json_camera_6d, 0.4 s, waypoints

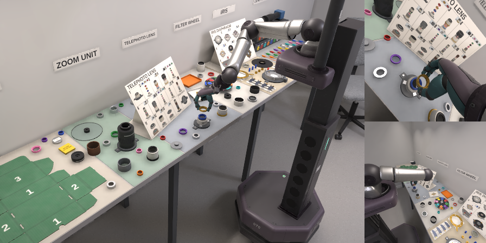R 111 -71 1776, -3 82 57, -92 -25 31, 37, tips 15 20 124, 24 71 125, 6 72 125, -10 42 56, -22 41 51. Base. Camera 1056, 3 -82 -57
{"arm": {"position": [0.111, -0.071, 1.776], "rotation": [-0.401, 0.510, -0.761, -0.915, -0.254, 0.312], "gripper": 0.037, "thumb": [0.015, 0.020, 0.124], "index": [0.024, 0.071, 0.125], "middle": [0.006, 0.072, 0.125], "ring": [-0.010, 0.042, 0.056], "little": [-0.022, 0.041, 0.051]}, "base": [0.000, 0.000, 0.000]}

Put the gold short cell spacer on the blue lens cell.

{"arm": {"position": [0.109, -0.070, 1.776], "rotation": [-0.401, 0.512, -0.759, -0.915, -0.253, 0.313], "gripper": 0.022, "thumb": [0.016, 0.035, 0.122], "index": [0.023, 0.063, 0.124], "middle": [0.006, 0.065, 0.123], "ring": [-0.010, 0.042, 0.057], "little": [-0.022, 0.041, 0.051]}, "base": [0.000, 0.002, 0.000]}
